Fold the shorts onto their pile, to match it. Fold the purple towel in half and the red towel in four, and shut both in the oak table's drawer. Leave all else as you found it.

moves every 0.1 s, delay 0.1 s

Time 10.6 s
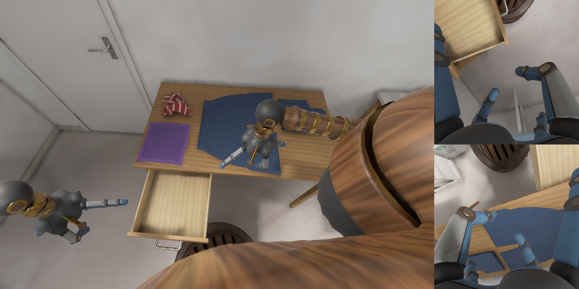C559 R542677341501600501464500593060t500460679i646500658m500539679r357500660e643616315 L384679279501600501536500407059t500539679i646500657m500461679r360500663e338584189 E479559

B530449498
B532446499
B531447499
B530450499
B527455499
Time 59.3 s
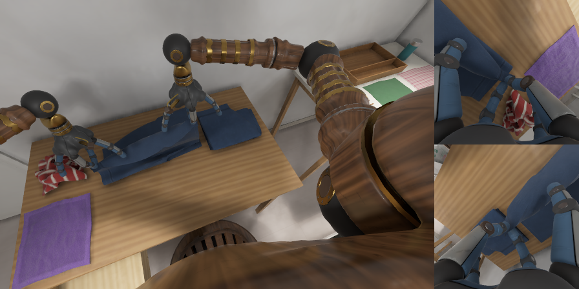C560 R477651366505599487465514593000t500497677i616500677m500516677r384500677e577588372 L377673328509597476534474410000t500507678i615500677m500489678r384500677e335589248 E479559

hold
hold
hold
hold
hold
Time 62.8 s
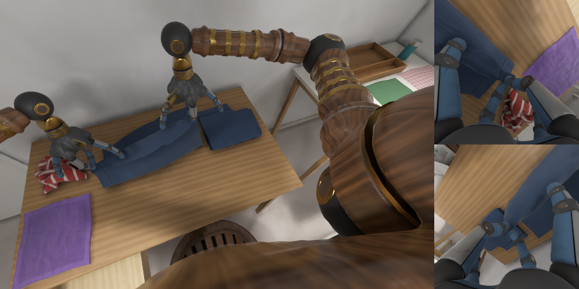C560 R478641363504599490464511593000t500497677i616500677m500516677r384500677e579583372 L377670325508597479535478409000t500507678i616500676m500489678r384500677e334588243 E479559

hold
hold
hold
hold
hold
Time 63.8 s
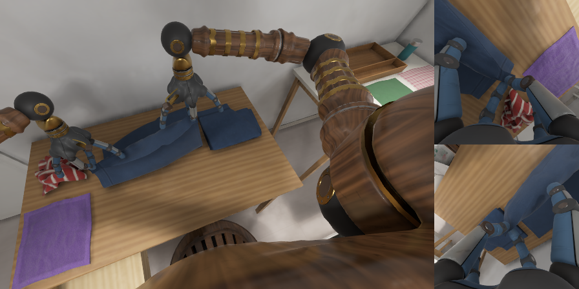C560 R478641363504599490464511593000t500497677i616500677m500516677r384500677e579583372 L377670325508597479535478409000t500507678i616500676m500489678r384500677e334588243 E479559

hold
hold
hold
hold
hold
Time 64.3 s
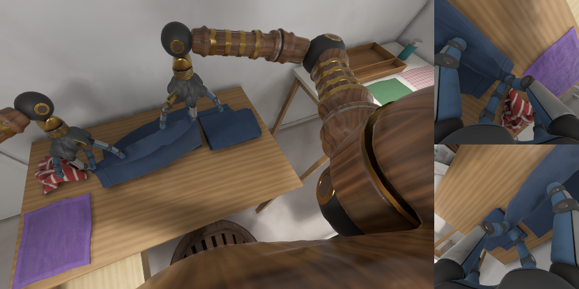C560 R478641363504599490464511593000t500497677i616500677m500516677r384500677e579583372 L377670325508597479535478409000t500507678i616500676m500489678r384500677e334588243 E479559

hold
hold
hold
hold
hold
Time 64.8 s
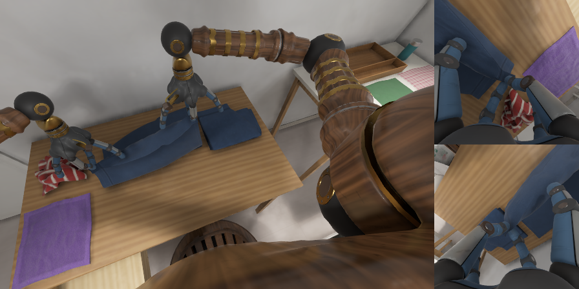C560 R478641363504599490464511593000t500497677i616500677m500516677r384500677e579583372 L377670325508597479535478409000t500507678i616500676m500489678r384500677e334588243 E479559

hold
hold
hold
hold
R502499498 L501499499
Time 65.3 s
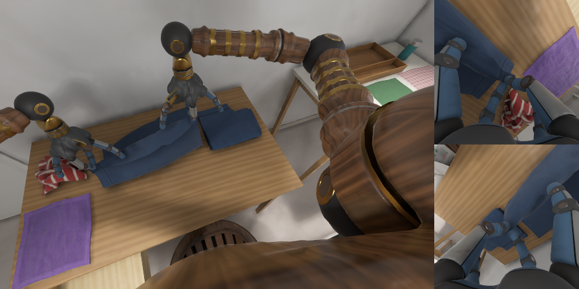C560 R478641363504599490464511593000t500497677i616500677m500516677r384500677e579583372 L377670325508597479535478409000t500507678i616500676m500489678r384500677e334588243 E479559

R503497494 L502498497
R504496488501500500500 L503497495
R505496484e501498500 L504496494
R505496482501500500500e501498500 L504496494
R504498486e500500500 L504497495
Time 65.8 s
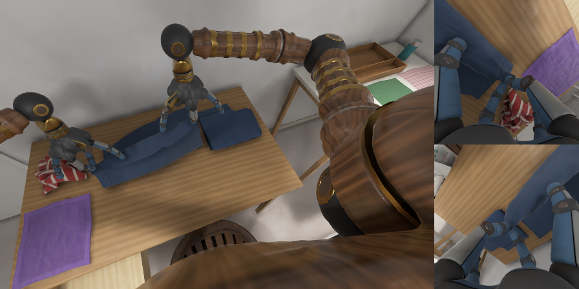C560 R479640358504600491464510593000t500497677i616500677m500516677r384500677e580583372 L378670324508597479535478409000t500507678i616500677m500489678r384500677e334587242 E479559

R503501492e500501500
R501506500 L501501500
R500511505 L500503502
R500513506499500500500 L500504503
R500510506 L500503503499500500500
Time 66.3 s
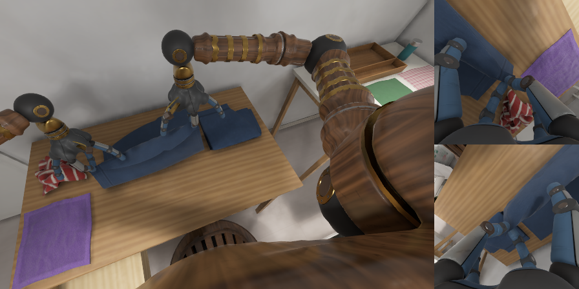C560 R479642356504600491464509593000t500497677i616500677m500516677r384500677e580584372 L378670323508597479535478409000t500507678i615500677m500489678r384500677e334588242 E479559

R501505503
L501499500
R501499499
hold
hold
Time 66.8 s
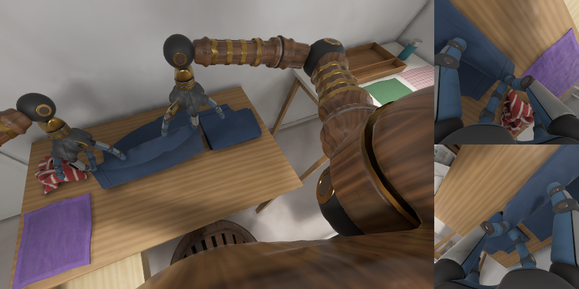C560 R479645358504599491464510593000t500497677i616500677m500516677r384500677e580586371 L378671324508597478535477409000t500507678i615500677m500489678r384500677e334588243 E479559

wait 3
L501499499
hold
hold
R500500503 L500499501
R498500508 L499500503
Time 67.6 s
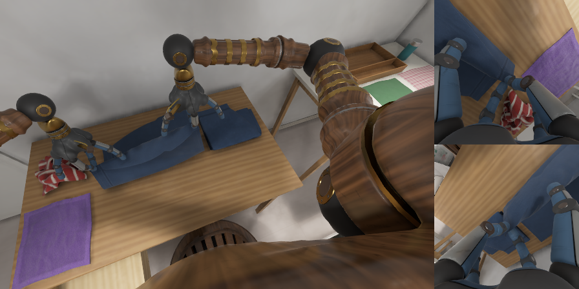C560 R479645358504599491464510593000t500497677i616500677m500516677r384500677e580586372 L378671324508597478535477409000t500507678i615500677m500489678r384500677e334588243 E479559

R496501513499500500500 L498500506499500499500e502498511
R495503518 L497501509498500499500
R493505522499500499500 L497502511497500499500
R492505523499500499500e488498503 L497502511
R492506523499500500500e488497503 L496502511498500500500
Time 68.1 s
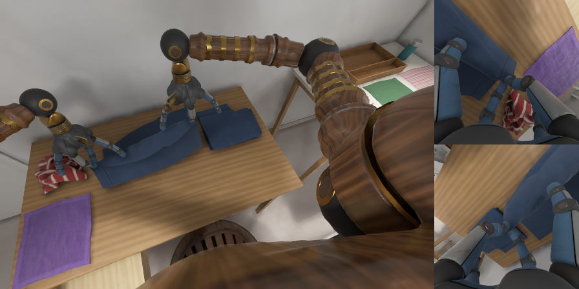C560 R475647367505599488464513593000t500497677i616500677m500516677r384500677e577586372 L376672329510596475535473410000t500507678i615500677m500489678r384500677e335588248 E479559

R493507523499500500500 L496503511497500499500
R493508523 L497504512497500499500
R493508523500500500500 L497504512498500500500
R493509522499500500500 L496504511498500500500
R493509521 L496504511498500499500
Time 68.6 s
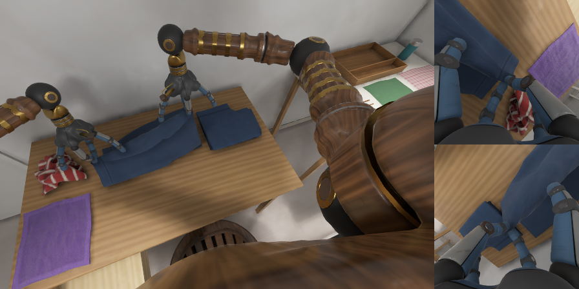C560 R471652380506599486465516592000t500497677i616500677m500516677r384500677e571586373 L374674335512595470534468412000t500507678i615500677m500489678r384500677e338589256 E479559

R493511521500501500500 L496506511497501499500
R494512521500501500500e484501501 L497507511497501499500e509501522
R494514520499500500500e484501501 L497508511498500500500
R494514520 L496508511498500500500
R493516519500500500500 L497509510497500499500
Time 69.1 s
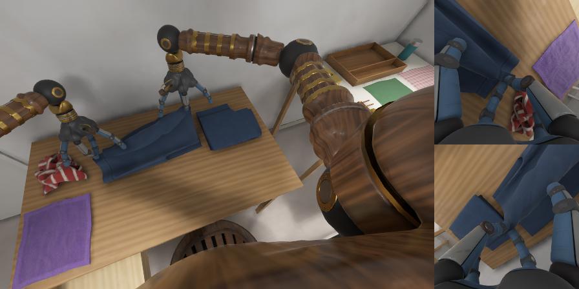C560 R466659392507598483465519592000t500497677i616500677m500516677r384500677e563588373 L371679342513593465533462413000t500507678i615500677m500489678r384500677e342590265 E479559

R494517519500500500500 L497509510497500499500
R494518518499500500500 L497510511498500500500
R495518518 L497510510498500500500
R495518517500500500500 L497510509497500499500
R496518515500500499500 L497509509497500499500
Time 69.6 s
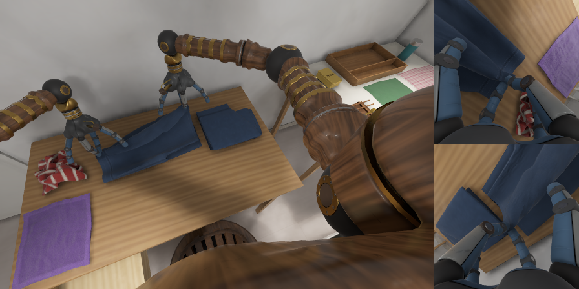C560 R463670403507598480465521591000t500497677i616500677m500516677r384500677e554592373 L369685347516590459532456416000t500507678i615500677m500489678r384500677e347593274 E479559

R495519514e477504498 L498509508498500500500
R495519514500500500500e477504497 L498509508498500500500
R496519514e477506496 L498510508498500500500
R497521513500500500500 L498510508498500500500
R497522513500500500500 L498510507497500499500
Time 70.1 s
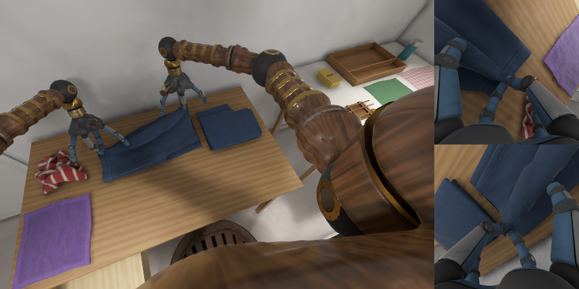C560 R459681411508597479465523591000t500497677i616500677m500516677r384500677e543594371 L367691352518587455531451418000t500507678i615500677m500489678r384500677e354597283 E479559

R497522512500500500500 L498509506
R497522510 L499509506498501500500
R498519508500500500500 L499508505498501500500
R499515507 L500506503498500500500
R500511504 L500504502
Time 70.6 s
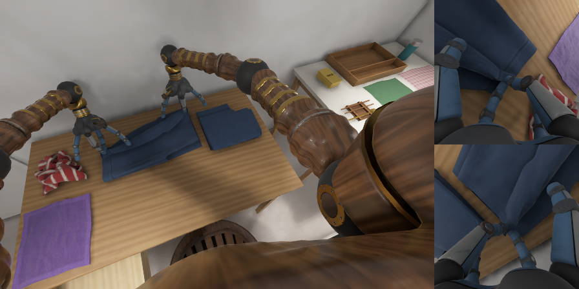C560 R457693417509597477465525590000t500497677i616500677m500516677r384500677e531599368 L366696356519585450530447421000t500507678i615500677m500489678r384500677e363600292 E479559

R500505501
hold
R501499499
L501499499500500500500
hold
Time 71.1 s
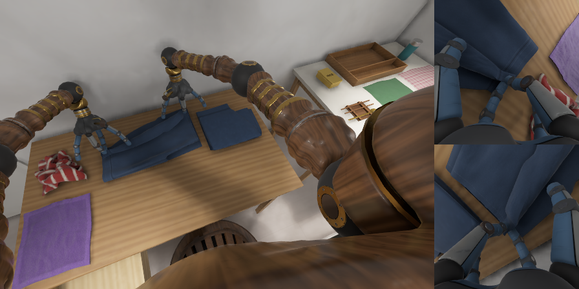C560 R457695418509597477465524591000t500497677i616500677m500516677r384500677e527600367 L365697356519584450530446421000t500507678i615500677m500489678r384500677e365601293 E479559

hold
hold
R502501499 L502500499
R501504499 L502502499
R501505499 L502503499499500500500
R501504499 L501502500
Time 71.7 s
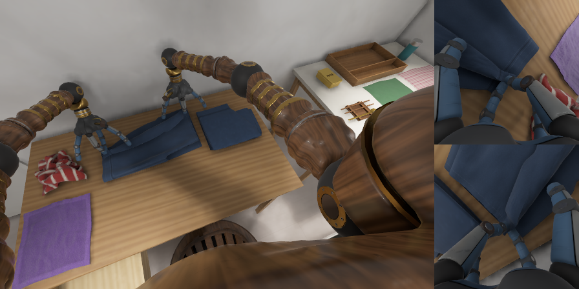C560 R457697418509597477465524591000t500497677i616500677m500516677r384500677e526601366 L365698356519584450530446421000t500507678i615500677m500489678r384500677e365601294 E479559

R502502499 L502501500
R502500499
hold
L501498498
hold
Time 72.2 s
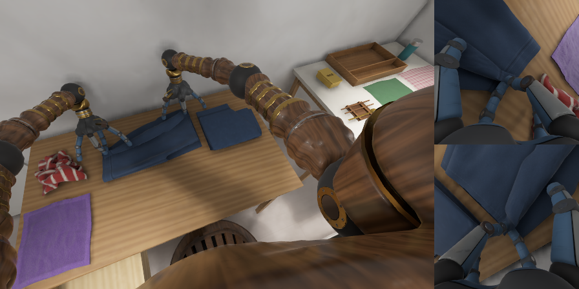C560 R457698419509597477465524591000t500497677i616500677m500516677r384500677e525602366 L366699357519584449530445422000t500507678i615500677m500489678r384500677e367602295 E479559

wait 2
Rt500527478i503500499m500459467r497500499 Lt500470476i503500499m500542463r497500499
Rt500509490i514500492m500476484r486500493 Lt500488488i515500493m500522482r485500492
Rt500487500i517500490m500499498r483500491 Lt500510498i519500490m500496497r478500487
Rt500480502i520500487m500509502r480500487 Lt500517501i521500487m500486502r481500488
Rt500480503i519500486m500513504r484500489 Lt500518503i515500489m501482504r484500488
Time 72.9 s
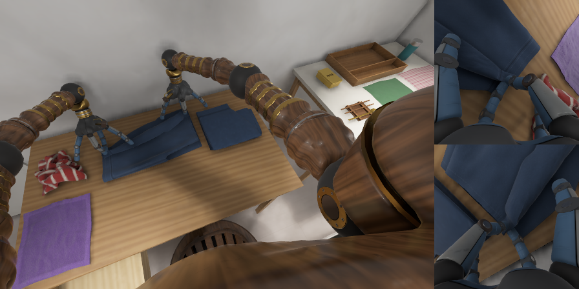C560 R457698419509597477465524591002t500492676i627500671m500513676r372500671e525602366 L366699357519584449530445422000t500510676i628500671m499490675r371500670e367602295 E479559

Rt500488502i513500490r487500490 Lt500511503i511500491m501487504r490500491
Rt500497500m500504501 Lt500502500m500495501r493500494
Rt500501500 Lt500499500i505500496m500500501
Lm500501500
Lt500499500
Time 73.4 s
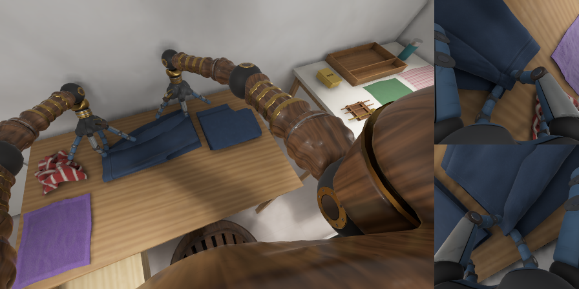C560 R457698419509597477465524591031t500474679i646500658m500525679r355500658e525602366 L366699357519584449530445422031t500526679i644500659m500474679r354500657e367602295 E479559

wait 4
R502499498
hold
hold
R501499498
hold
L501498500501500500500
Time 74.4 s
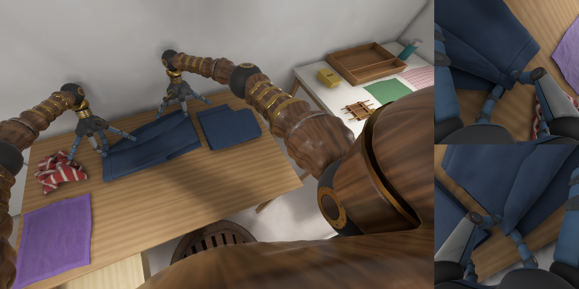C560 R457698418509597477465524591031t500475679i646500658m500525679r355500658e526602366 L366699357519584449530445422030t500525679i646500657m500475679r354500657e367602295 E479559

R500498502503500501500 L500498503503500500500
R498497506506500502500 L498496507506500502500
R497495509509500503500e510495504 L496493512510500504500e492491496
R496493511512500505500 L494491516513500505500e487488492
R497489512514500506500 L494487517515500505500
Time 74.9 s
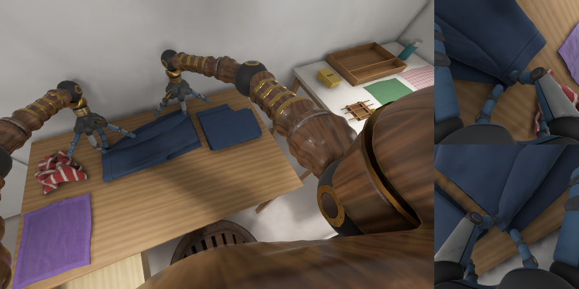C560 R455697422506599488465513593031t500475679i646500658m500525679r355500658e530601367 L364698361516590459532456416030t500525679i646500657m500475679r354500657e363600292 E479559

R498487509513500506500 L496483516517500506500
R500483504509500504500 L498481509517500506500
R501480500506500502500 L501479502516500506500
R501477498504500502500 L503478499514500505500e479489472
R502476496e508489504 L504479498512500504500e484490476
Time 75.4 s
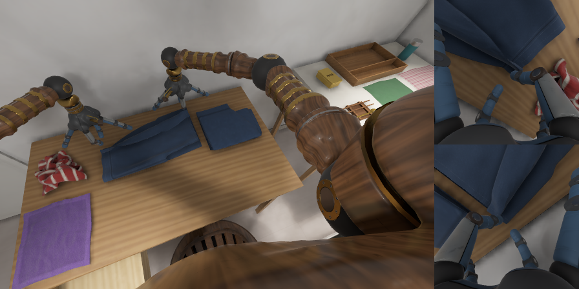C560 R453689426498600506464494593031t500475679i646500658m500525679r355500658e543597371 L361689368504599487535486407030t500525679i646500657m500475679r354500657e350593278 E479559

R503480496501500501500e505489503 L503483498510500503500e488493482
R502484496 L502487499507500501500
R502492497 L501493499503500500500
R502497499500500500500
hold
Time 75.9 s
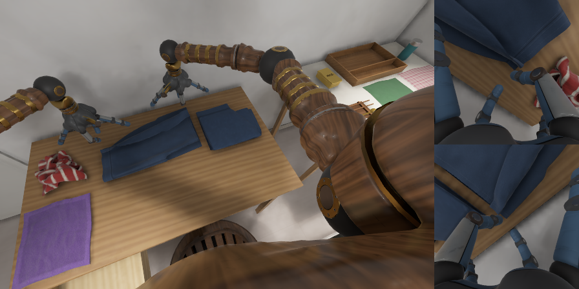C560 R454681425497600508465491593031t500475679i646500658m500525679r355500658e548593373 L362682369501600500535500406030t500525679i646500657m500475679r354500657e343589268 E479559

hold
R498499492t500502500m500497500 L502497494t500503500m500497500
R494499484t500508500m500492500 L502495487t500505500m500495500
R489499476501500501500t500512500m500488500 L502494480
R486500471502500501500t500503498m500494497 L502494475
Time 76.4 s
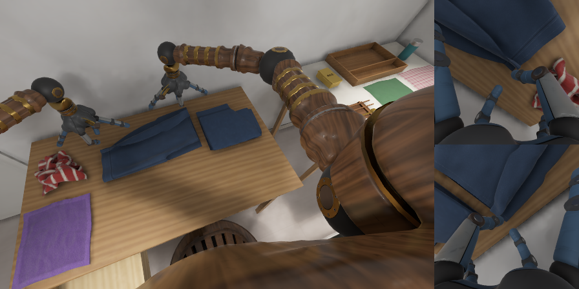C560 R452681421497600508465491593021t500480679i646500658m500521679r355500658e549593372 L362681365501600500535500406036t500528679i646500657m500472679r354500657e342589265 E479559

R484501467502499501500t500514492i495500504m500478487r502500502e493503499 L502494470500500501500e491496478
R482501465t500503500i501500500m500497500r499500499e490502499 L502494467e491495476
R482500465502500501500t500510496i498500502m500487493r501500501 L503495465500499500500e491497474
R482501465t500511493i492500506m500484489r506500505 L504496464
R483502466502500501500t500497503i501500499m500505504r498500498 L503497463
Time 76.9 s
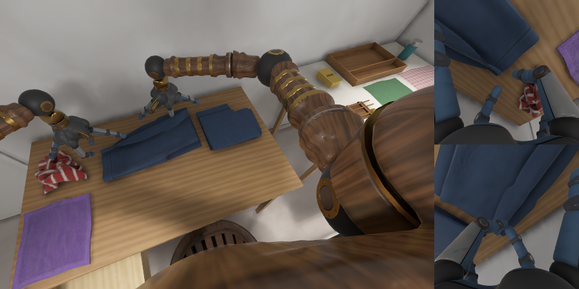C560 R442681403495599512464487592000t500491675i644500659m500506674r356500660e547594372 L363679348500600501536501407039t500530679i646500657m500470679r354500657e336586250 E479559

R482503467502500501500t500496502i501500499m500505503r498500498 L502498462
R482505467503500501500i499500501r501500500e485505497 L502499461e495498470
R482507465504500502500t500499502i503500497m500503503r498500498e484505496 L502499459e495496468
R483509466504500502500t500508496i501500500m500490494r501500500e484508495 L502499458e497497466
R484511469503500502500t500517490i495500504m500476484r506500505e482510494 L502499458e498498465
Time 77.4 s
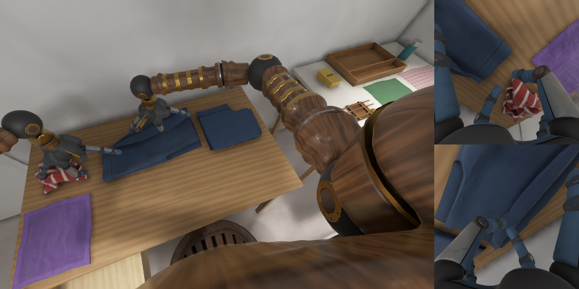C560 R432685385493598518465481592004t500488678i643500660m500511678r357500660e540598371 L364678326500600501536501407039t500530679i646500657m500470679r354500657e332585231 E479559

R485514474503499502500t500498501i502500498m500503502r497500498 L504499459e499498466
R488516480504499502500 L506499461e500498467
R491519487503500501500t500496503m500506504 L508500466
R494521495 L510501471
R497521499 L509502478
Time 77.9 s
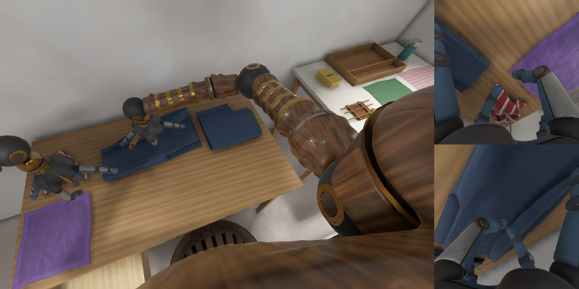C560 R424694374491597524465475590005t500488679i645500658m500512679r354500657e533603368 L366678306500600501536501407039t500530679i646500657m500470679r354500657e332584211 E479559

R499518501 L507502485
R500510501 L504501492
hold
hold
hold
hold
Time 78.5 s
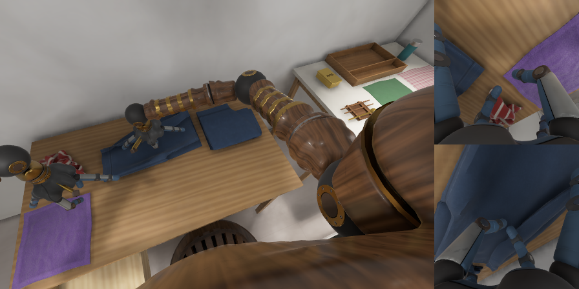C560 R423700375491597524465475590005t500487679i646500657m500512679r354500657e531608366 L368679301500600500536500407039t500530679i646500657m500470679r354500657e333585205 E479559

hold
R501499500
L502499499
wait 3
R500499502e496497500
R498500506e495496500
R497500510501500501500
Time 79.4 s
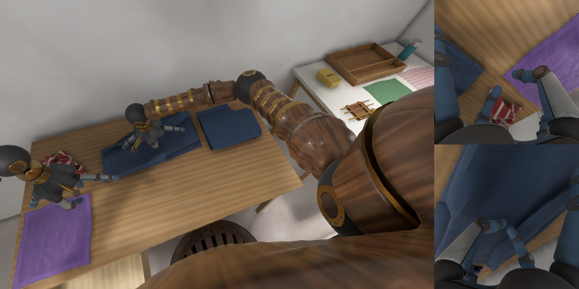C560 R423700375491597524465475590005t500487679i646500657m500512679r354500657e531607366 L369679301500600500536500407039t500530679i646500657m500470679r354500657e333585205 E479559

R496499512
R495499515
R495500517
R495500517
R495499517t500501499e490496499
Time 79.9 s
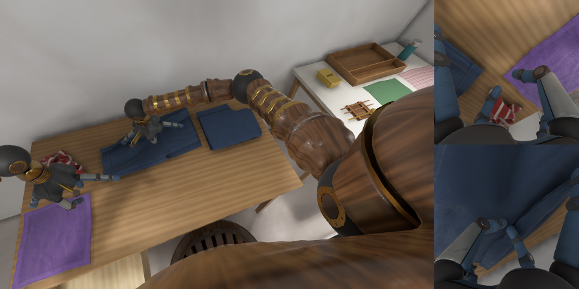C560 R420701383491597524465474590006t500487679i646500657m500512679r354500657e528607365 L369679301500600500536500407039t500530679i646500657m500470679r354500657e333585206 E479559

R495499517
R495499517
R495499517
R495499517t500502499
R495499516t500501500
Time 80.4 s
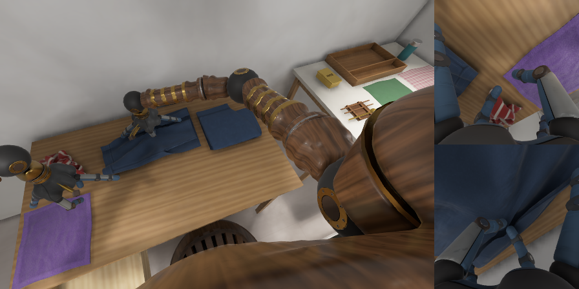C560 R416701392491597524465474590005t500487679i646500657m500512679r354500657e524605365 L369679301500600500536500407039t500530679i646500657m500470679r354500657e333585205 E479559

R495498517
R496498516e488496497
R497499514e488496497
R498499511
R499499507
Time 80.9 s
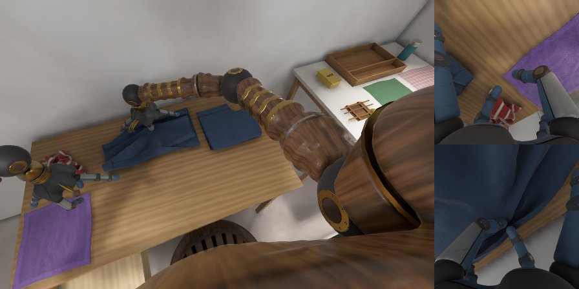C560 R413701401491597524465474590005t500488679i646500657m500512679r354500657e519604363 L369680301500600500536500407039t500530679i646500657m500470679r354500657e333585205 E479559

R500499503
hold
hold
hold
hold
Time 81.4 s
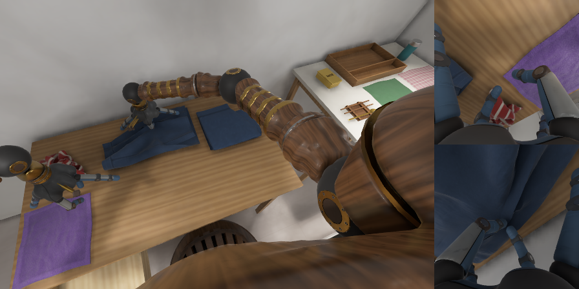C560 R413701403490596525465474590005t500488679i646500657m500512679r354500657e518604363 L369680301500600500536500407039t500530679i646500657m500470679r354500657e333585205 E479559

R502499497
R503499493
R505499489
R506499487
R507499485
R507499483
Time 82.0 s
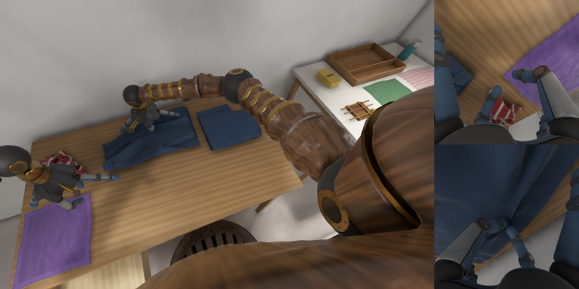C560 R414701399490596525465473590005t500488679i646500657m500512679r354500657e520605364 L369680301500600500536500407039t500530679i646500657m500470679r354500657e333585205 E479559

R507500482e504500502
R507499483
R507498484
R507500483
R507500484
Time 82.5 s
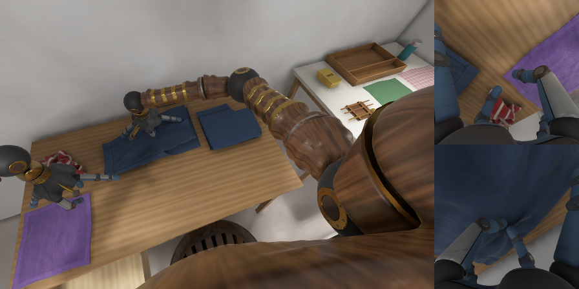C560 R417700390490596525465473590005t500488679i646500657m500513679r354500657e525605365 L369679301500600500536500407039t500530679i646500657m500470679r354500657e333585205 E479559

R506499486
R505499489m500499499
R504499492
R502499495
hold
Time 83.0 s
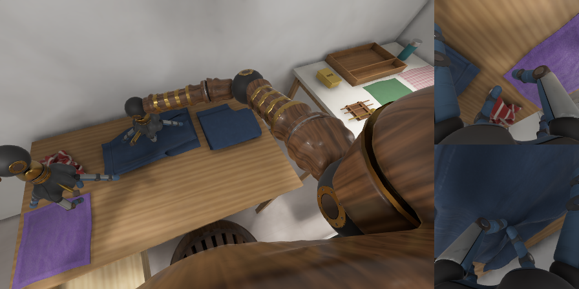C560 R420701384490596525465473590005t500488679i646500657m500513679r354500657e528607365 L369679301500600500536500407039t500530679i646500657m500470679r354500657e333585205 E479559

hold
Rm499499500
hold
R502499499
R503499497e497496501
R504499494m500498499e498499500
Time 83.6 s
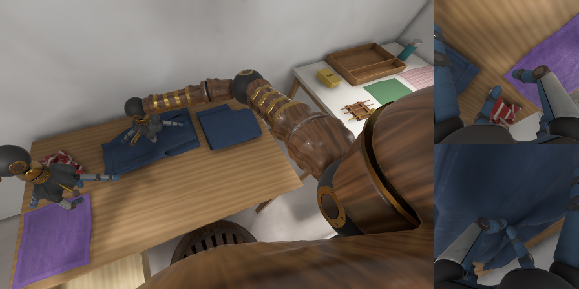C560 R420701383490596525465474590005t500488679i646500657m499513679r354500657e528607365 L369679301500600500536500407039t500530679i646500657m500470679r354500657e333585205 E479559

R505499490m501498499e500503499
R507500487e502503500
R508500485e502502500
R508499484499501500500
R507499485m500501500
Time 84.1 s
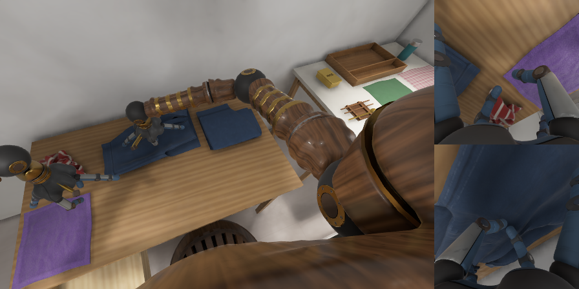C560 R422701378490596525465473590004t500488679i646500657m500512679r354500657e530607366 L369679301500600500536500407039t500530679i646500657m500470679r354500657e333585205 E479559

R506499487
R505499489
R505500492
hold
hold
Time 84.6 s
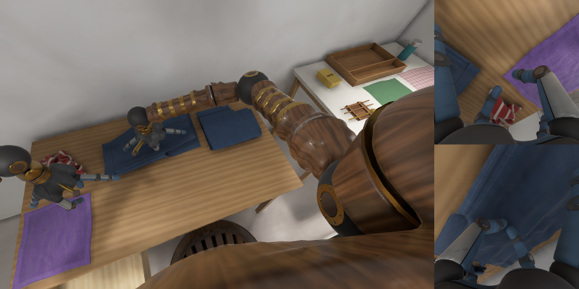C560 R425701372490597524466474590005t500488679i646500657m500512679r354500657e533608366 L369680301500600500536500407039t500530679i646500657m500470679r354500657e333585206 E479559

hold
hold
R501500499500499499500
R501501499
hold
hold
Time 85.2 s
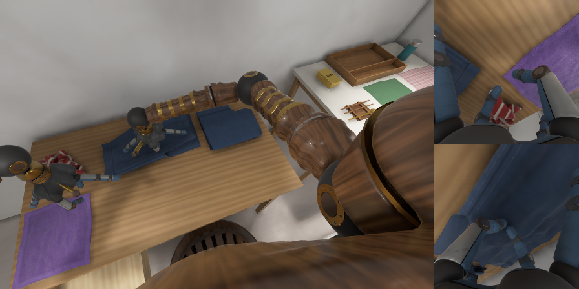C560 R425701371491597524465475590005t500488679i646500657m500512679r354500657e532608366 L369680301500600500536500407039t500530679i646500657m500470679r354500657e333585206 E479559

hold
Rt500499500
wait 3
R502499498
R503499496
R504499493
R505499491e501499501
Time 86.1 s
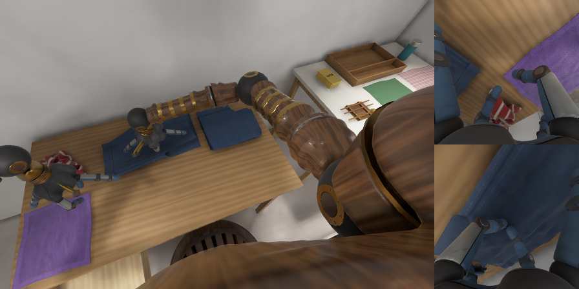C560 R426701371491597524465475590005t500488679i646500657m500512679r354500657e533609365 L369680301500600500536500407039t500530679i646500657m500470679r354500657e333585205 E479559

R505499491500500501500
R504499491
R504500492
R503500494
hold
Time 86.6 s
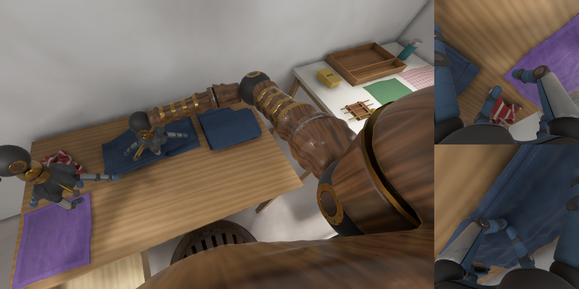C560 R427701366491597524465474590005t500488679i646500657m500512679r354500657e535609366 L369679301500600500536500407039t500530679i646500657m500470679r354500657e333585205 E479559

hold
hold
R502491499499500500500t500493501m500506500
R504482499498500499500t500485500m500512500
R506474499497500498500t500487500e502486506
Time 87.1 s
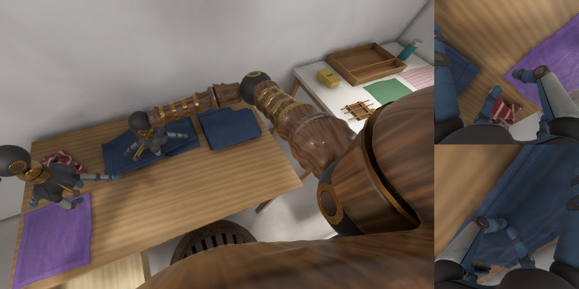C560 R428699365491597523465475590012t500484679i646500657m500515678r354500657e535609366 L369679301500600500536500407039t500530679i646500657m500470679r354500657e333585205 E479559

R508470498495500498500t500494500e503483507
R510473499495500498500
R514481498496500498500t500501500
R517487498497500499500
R520489498497500499500
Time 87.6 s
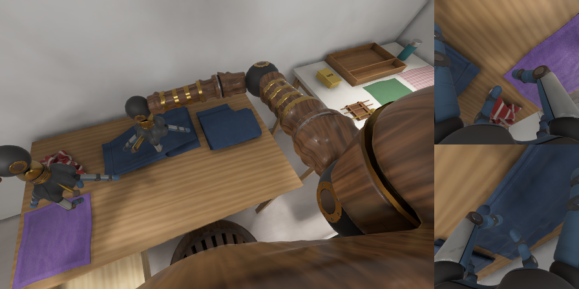C560 R433687365494599516465483592030t500475679i646500657m500524679r354500657e539602369 L369680301500600500536500407039t500530679i646500657m500470679r354500657e333585206 E479559

R522491498497500499500
R525492498497500499500e519496503
R529493498497500498500e522495503
R532493498e525496502
R534493498497500499500e529497501
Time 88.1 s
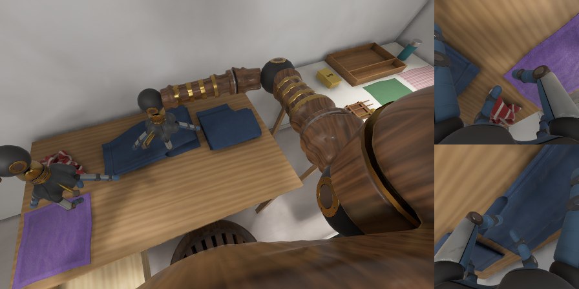C560 R447682363496599511464488593030t500475679i646500657m500524679r354500657e551601371 L369680301500600500536500407039t500530679i646500657m500470679r354500657e333585205 E479559

R537493498497500499500e532498500
R540495498497500499500e535498498
R543496498497500498500e537497497
R546496498497501498500e540496495
R548496498e543497492
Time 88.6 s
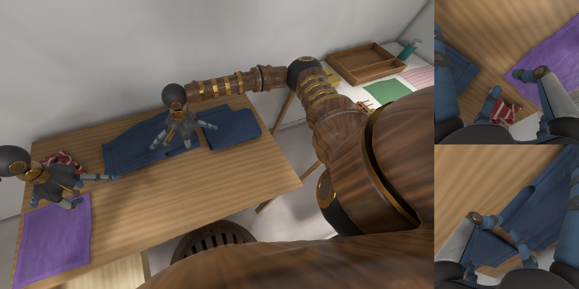C560 R468679362497600506464493593030t500475679i646500657m500524679r354500657e571599370 L368679301500600500536500407039t500530679i646500657m500470679r354500657e333585205 E479559

R552497498498500499500e546495489
R554498498497500498500e548493487
R552498499497500498500e545493485
R547499499497500498500e540493485
R538499499e533495486
